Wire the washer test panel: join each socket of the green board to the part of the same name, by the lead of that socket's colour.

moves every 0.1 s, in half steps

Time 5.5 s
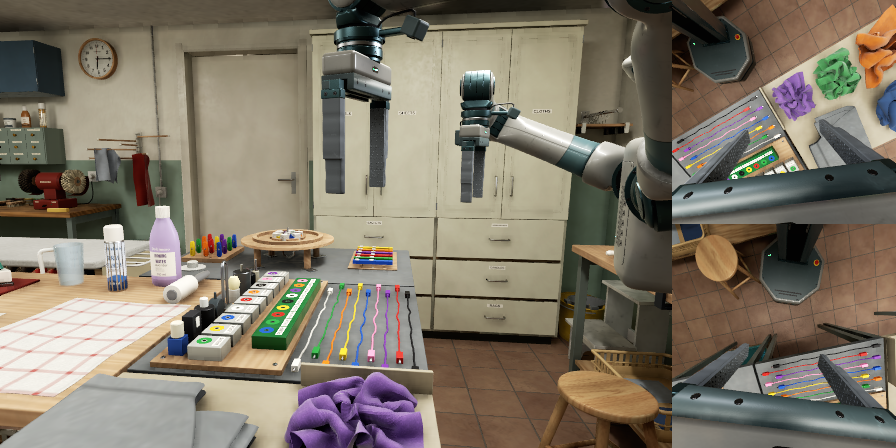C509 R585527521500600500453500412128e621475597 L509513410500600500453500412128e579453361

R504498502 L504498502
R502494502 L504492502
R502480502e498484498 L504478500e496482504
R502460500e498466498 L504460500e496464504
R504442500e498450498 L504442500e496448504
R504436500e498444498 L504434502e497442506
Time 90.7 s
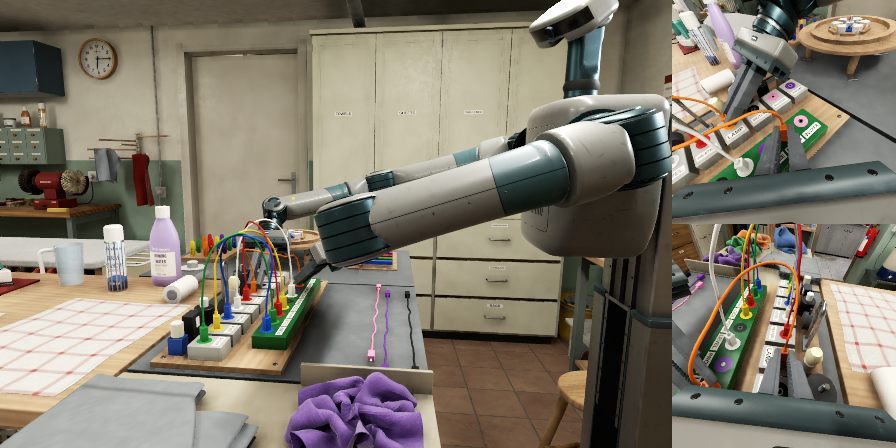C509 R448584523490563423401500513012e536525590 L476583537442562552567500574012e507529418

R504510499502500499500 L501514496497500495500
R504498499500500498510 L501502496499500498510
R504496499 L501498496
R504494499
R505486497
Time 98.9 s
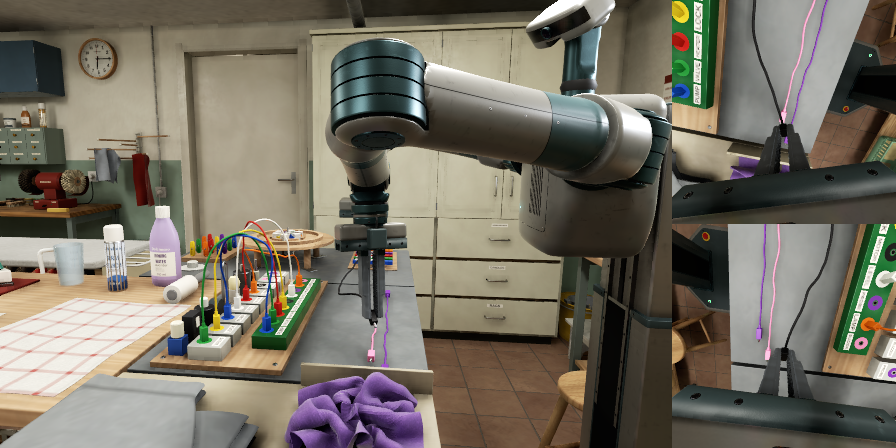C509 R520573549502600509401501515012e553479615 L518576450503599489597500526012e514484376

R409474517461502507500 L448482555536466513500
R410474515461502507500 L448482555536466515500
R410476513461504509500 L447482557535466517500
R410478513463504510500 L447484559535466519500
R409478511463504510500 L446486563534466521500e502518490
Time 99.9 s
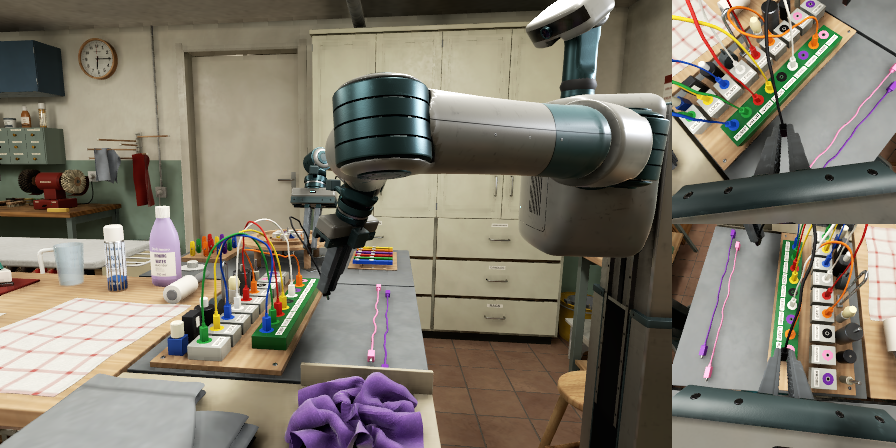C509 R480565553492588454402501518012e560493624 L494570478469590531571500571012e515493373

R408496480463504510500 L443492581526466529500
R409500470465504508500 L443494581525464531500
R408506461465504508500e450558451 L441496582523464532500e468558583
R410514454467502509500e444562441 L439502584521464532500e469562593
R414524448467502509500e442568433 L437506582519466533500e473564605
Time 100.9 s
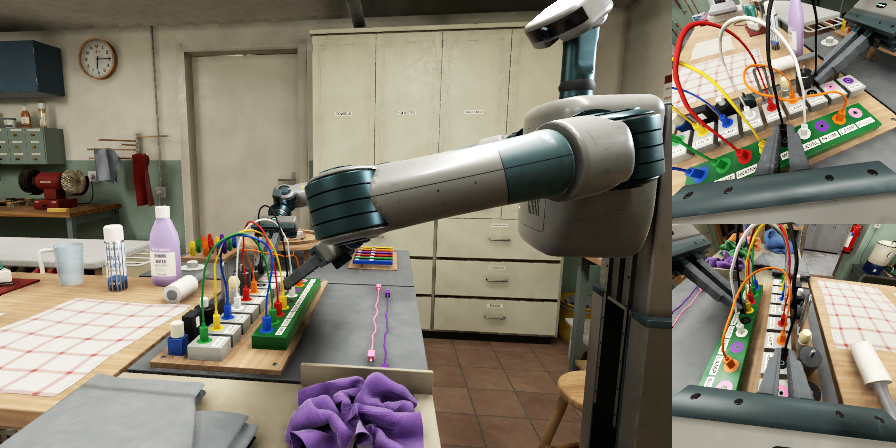C509 R450577539484563424402501521012e544518605 L472577505428563529537500593012e506517403

R503520497500500502500 L500520498
L503510497
hold
L502500499
L502498499
hold
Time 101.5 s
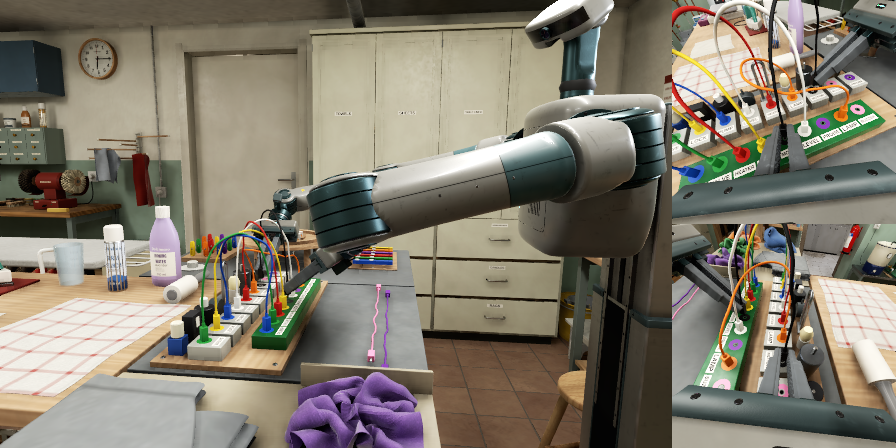C509 R450579539484563424402500521012e544520604 L472579505428563529538500593012e507520403

hold
hold
hold
R503496497 L501496496
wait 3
R501504494 L503504497
R502512492 L503510497
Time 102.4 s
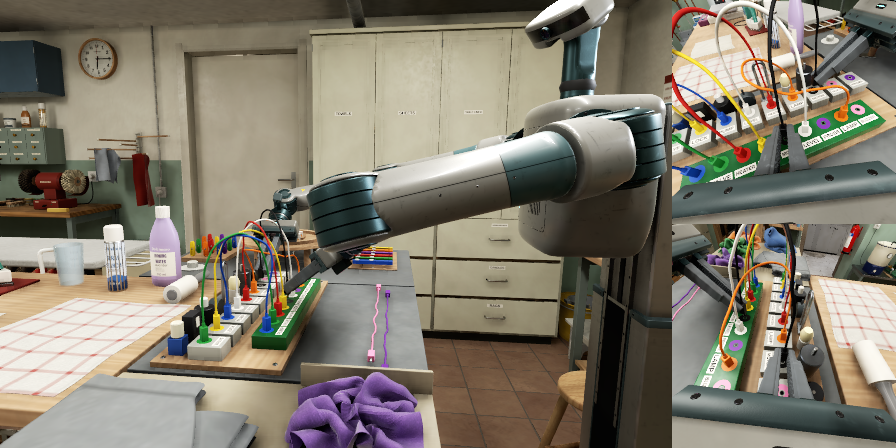C509 R450579538484563424402500521012e544520604 L472579505428563529538500593012e507520403

R502518492 L501516496
R501518494 L501518496
R503520497502500500500 L503522497500500498500e501508502
R502524499 L503526497
R504530499504500499500 L505532497499500496500
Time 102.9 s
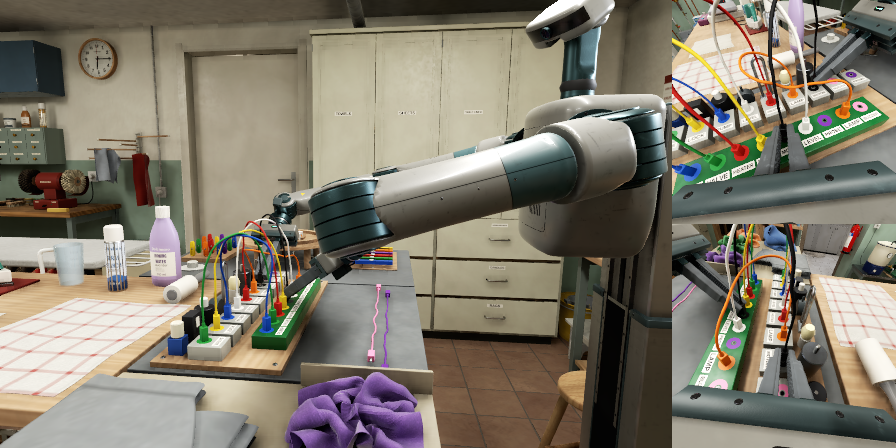C509 R450582538483563424402500521012e543522603 L472582504428562530538500593012e507522403

R502536499 L503538497498500493500
R502534499507500498500 L503536497
L503530497
hold
hold
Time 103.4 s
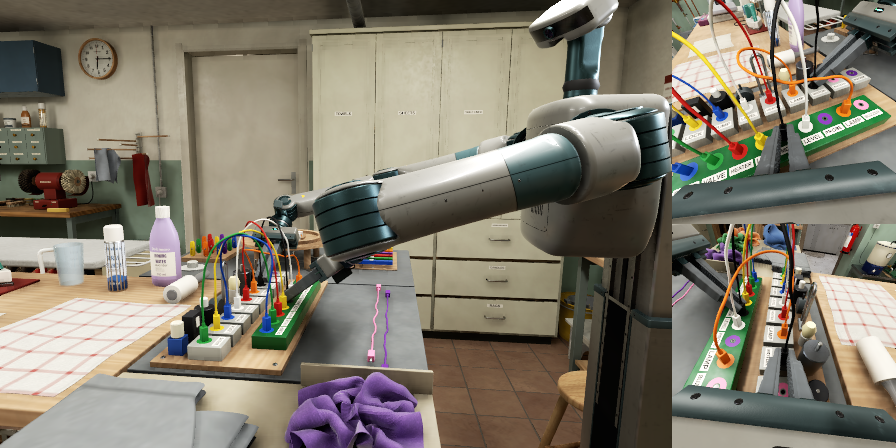C509 R450584538483563424402499521012e543523602 L472584504427562530538500593012e507523403

R502510499503500497500 L503514497497500495500
R502498499500500498510 L503502497497500497510
R502494499 L503500497
L503498497499500498500
hold
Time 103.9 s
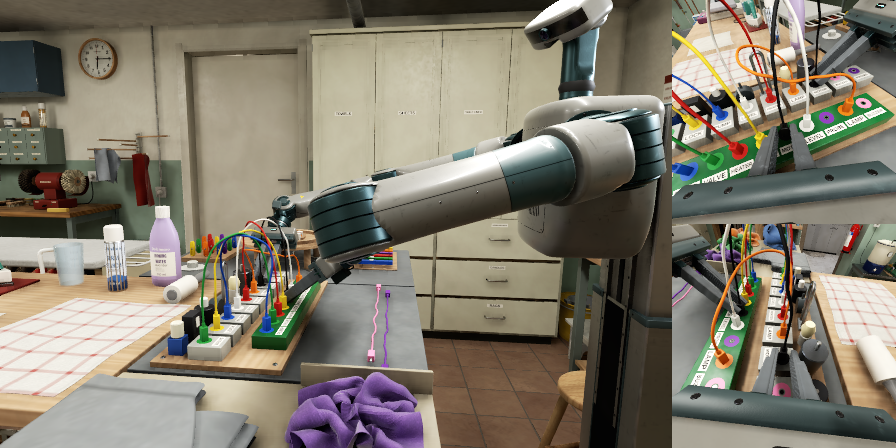C509 R449584538484563424402500521022e543523602 L472584504428563529538500593022e507523403

R508490502 L509490498
R507482514 L518482492
R511470531 L532470485e498482491
R524452555506500499500 L557454470497504495500e497464477
R542442572513498497500 L578444457495510488500e498446456
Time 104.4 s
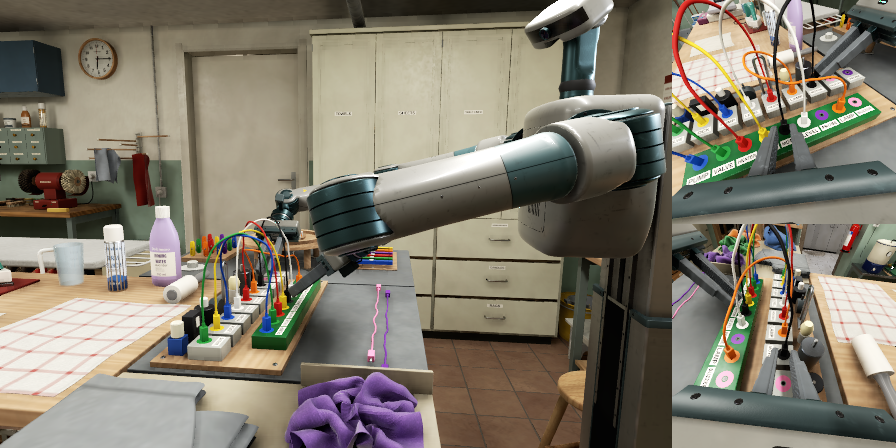C509 R451579544484564425402500521022e545520606 L478579501429564530539500592022e507520401

R561448570524498495500 L583448446489520479500
R570460558531498493500 L578460443486526472500
R575476541535498492500 L561478445483530467500
R573488530537498492500 L552490447482532465500
R571496521537496492500e517436523 L543496451479532466500
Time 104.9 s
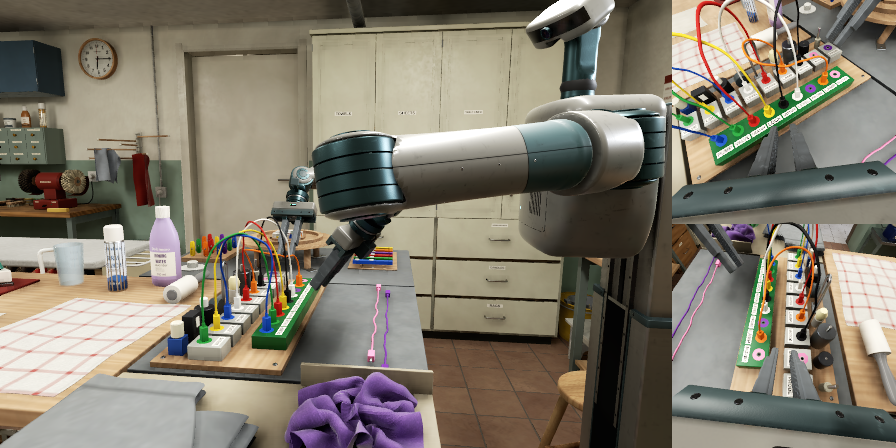C509 R464572554487578439402500520022e554507618 L490573492447578533553500584022e509507387

R570500517539496493500 L538500454477532468500
R571500513539496491500 L536502455475532469500
R572504509539498491500 L533506457475532469500
R570506507537498490500 L531506456474532471500
R568506506537498492500 L529506456472532473500
